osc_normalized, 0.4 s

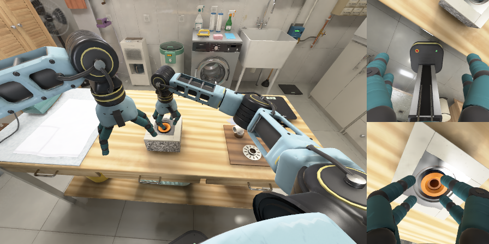R 553 -175 129, 4 1 -100, 0 100 1, 36, tips 19 -26 131, 19 26 131, -19 27 131, -19 -27 131. L 412 -13 276, 0 0 -100, 0 -100 0, 112, tips 19 66 131, 19 -66 131, -19 -66 131, -19 66 131. Base. Camera 127 -37 591, 61 -32 -72, -46 -89 0

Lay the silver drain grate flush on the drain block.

[-0.352, -0.426, 0.027, -0.004, 0.010, 0.000, 0.39, -0.001, -0.014, 0.003, 0.000, 0.021, 0.006, 0.000, 0.014, 0.006, 0.000, -0.014, 0.006, -0.001, -0.002, 0.000, 0.000, 0.000, 0.000, -1.00, 0.000, 0.000, 0.000, 0.000, 0.000, 0.000, 0.000, 0.000, 0.000, 0.000, 0.000, 0.000, 0.000, 0.000, 0.000]
